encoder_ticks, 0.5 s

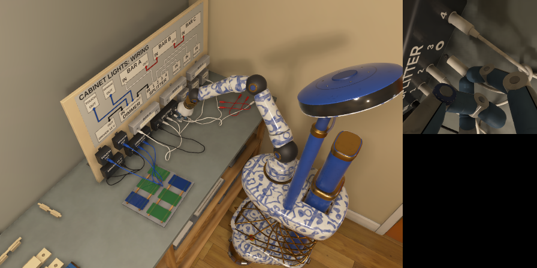R joints 22 40 34 90 -40 32 -151, 684 18 49, 46 2 -89, -89 -2 -46, 12, tips 0 28 102, 7 0 143, -7 -1 143. Torso joints 477. Base. Camera -147 976 1360, 38 -53 -76, -82 -57 0
2297,2500,2436,3075,1592,2414,330,12,0,28,102,7,0,143,-7,-1,143,477,0,0,2048

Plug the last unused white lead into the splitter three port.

2314,2552,2475,2992,1616,2494,243,11,0,28,102,-5,-1,136,6,-1,135,477,0,0,2048
